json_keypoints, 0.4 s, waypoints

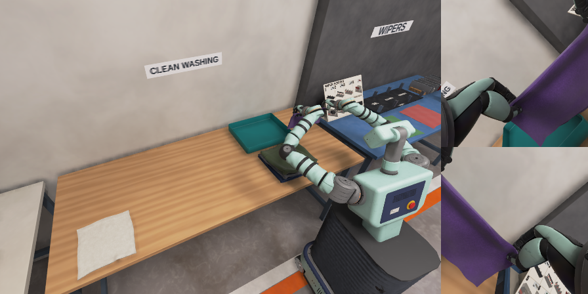R 693 -100 271, 42 1 -91, 91 0 42, 1, tips 12 36 102, 14 50 105, 3 48 104. L 693 105 270, 42 0 -91, -91 0 -42, 0, tips 12 -37 102, 14 -50 105, 3 -49 104. Base. Camera -315 951 1064, 72 -23 -65, -32 -95 -2
{"right": {"points": [642.7, -101.3, 380.0, 684.2, -100.3, 266.9, 702.7, -100.3, 275.6], "thumb": [11.9, 35.9, 102.3], "index": [13.9, 49.8, 104.8], "middle": [3.2, 48.3, 104.3]}, "left": {"points": [641.8, 104.9, 379.1, 683.6, 105.3, 266.2, 701.7, 105.3, 274.6], "thumb": [12.0, -36.8, 102.2], "index": [14.1, -49.8, 104.8], "middle": [3.0, -48.8, 104.3]}, "base": [0.0, 0.0, 0.000]}

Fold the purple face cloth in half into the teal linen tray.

{"right": {"points": [641.5, -98.5, 381.2, 683.4, -97.6, 268.3, 701.5, -97.7, 276.8], "thumb": [16.2, 58.4, 90.4], "index": [16.8, 31.6, 97.0], "middle": [3.9, 41.6, 100.9]}, "left": {"points": [640.6, 108.1, 379.7, 682.6, 108.3, 266.9, 700.7, 108.3, 275.4], "thumb": [16.3, -57.5, 91.2], "index": [16.7, -31.6, 96.8], "middle": [3.4, -41.6, 100.7]}, "base": [54.9, 97.1, 0.060]}
